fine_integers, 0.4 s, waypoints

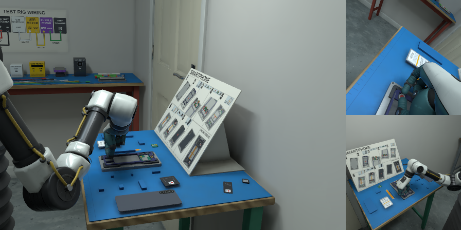R 455 -226 16, -6 7 -100, 77 64 0, 1, tips 17 34 107, 18 56 109, 7 45 63, -10 43 56, -22 42 51. Base. Camera -452 -801 480, 89 35 -28, 38 -93 4
45483,-22594,1563,-12984,-27743,-553,125,1728,3416,10668,1840,5588,10899,683,4495,6305,-1020,4272,5560,-2191,4220,5109,0,0,0

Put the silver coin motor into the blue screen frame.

45288,-22350,1371,-12956,-27666,-582,12,1781,4180,10282,1963,4899,10427,684,4502,6305,-1033,4300,5526,-2136,4174,5142,4,-1,-1
